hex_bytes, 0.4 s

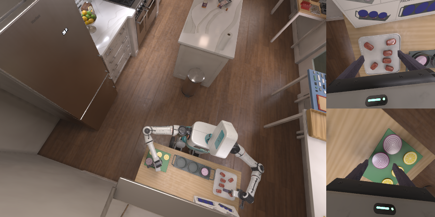R 56 1562 8, 0 100 0, -14 0 99, 92. L 778 1490 -244, 0 100 0, -97 0 26, 128. Base. Camera 1704, 7 92 38, 100 -8 0

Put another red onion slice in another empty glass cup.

8037FF9D67F37FF8FD476800800800800800800000800800800
